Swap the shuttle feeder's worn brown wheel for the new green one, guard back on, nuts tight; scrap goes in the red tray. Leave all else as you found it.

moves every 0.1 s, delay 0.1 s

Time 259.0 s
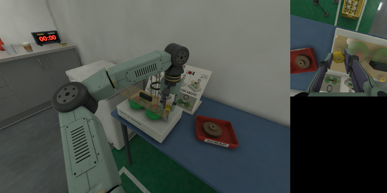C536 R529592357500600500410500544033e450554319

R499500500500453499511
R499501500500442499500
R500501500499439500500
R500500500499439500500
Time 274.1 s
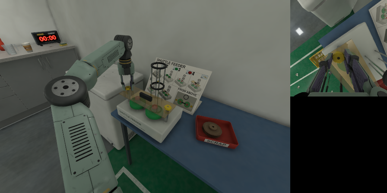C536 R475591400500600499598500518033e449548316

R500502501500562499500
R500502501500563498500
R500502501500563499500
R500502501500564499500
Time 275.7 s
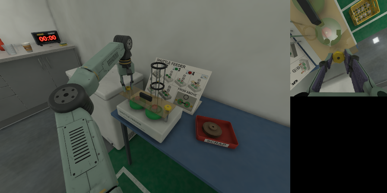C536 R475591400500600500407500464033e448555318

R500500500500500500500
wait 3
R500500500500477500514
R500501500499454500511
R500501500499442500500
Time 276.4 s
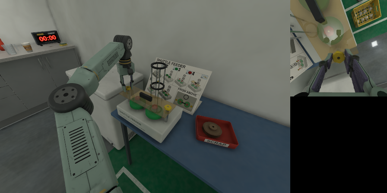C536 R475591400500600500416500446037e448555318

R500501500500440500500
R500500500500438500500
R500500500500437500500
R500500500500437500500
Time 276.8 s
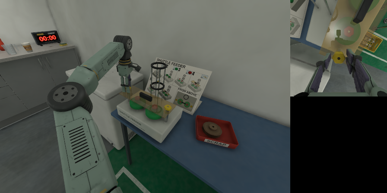C536 R475591400501600500485500401045e448553317

R500500500500437500500
R500500500500437500500
R500500500499437500500
R500500500499438500500
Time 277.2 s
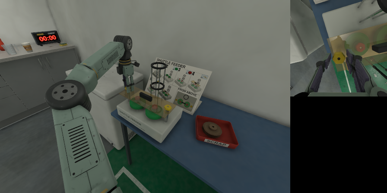C536 R475592400500600500568500426045e448551317

R500499500500438500500
R500499500500438500500
R500500500500438500500
R500500500500438500500
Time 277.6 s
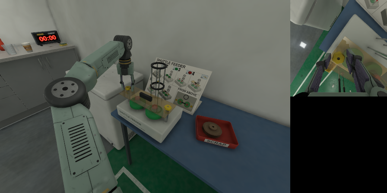C536 R475591400501600500600499507045e448549316

R500500500500439500500
R500500500499437500500
R500500500499437500500
R500499500500438500500
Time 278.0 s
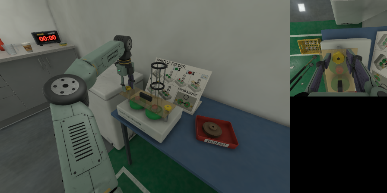C536 R475591400500600499559500581045e449546315

R500499500500437500500
R500500500499437500500
R500500500499439500500
R500500500500447500500
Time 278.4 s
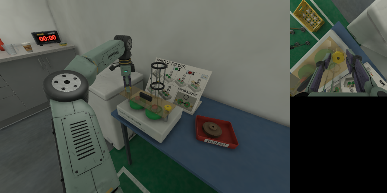C536 R475591400500600499474501597045e450543315

R500499500500460500479
R500499500500496500500
R500500500500532500500
R500501500500554500500
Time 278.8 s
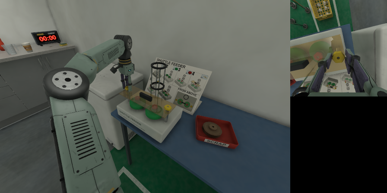C536 R475591400501600500445501584035e451541314

R499501500500559500500
R499501500501560500500
R499501501501561500500
R499501501500560500500
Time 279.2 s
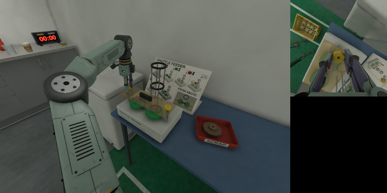C536 R475591400500600499526500597034e450544315

R499501501501560500500
R499501501501562499500
R499501502501562499500
R499501502501561499500
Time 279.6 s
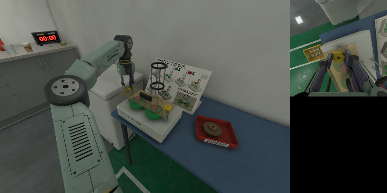C536 R475591400500600499590500544034e449547316

R499501502501561499500
R500501502501560499500
R500501502501561499500
R500501502501562499500
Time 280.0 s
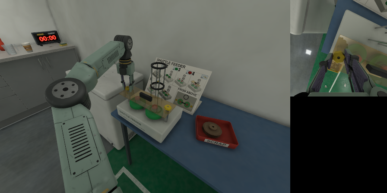C536 R475591400499600499592500461034e448550316

R500501502501562498500
R501501502500562498500
R501501501500561499500
R501501501500561499500
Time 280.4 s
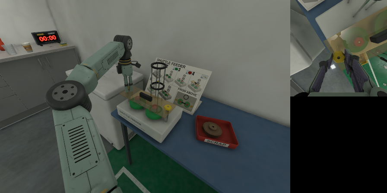C536 R475591400500600500529500404034e448552317

R501501501500560499500
R501501501500560499500
R501501500500560499500
R501501500500561499500
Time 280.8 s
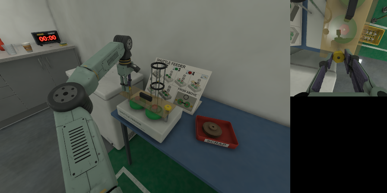C536 R475591400500600500447500415034e448554318

R501501500500560499500
R501501500500553499500
R500501500500542499500
R500501500500526499500
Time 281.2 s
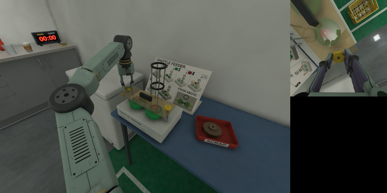C536 R475591400500600500403500478034e448555318

hold
hold
hold
R500501499499478499515
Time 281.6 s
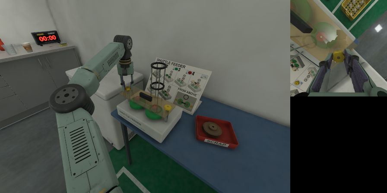C536 R475591400500600500400500493034e448555318

R500501499499457499510
R500501499499444499500
R500500500500440500500
R500499501500439500500
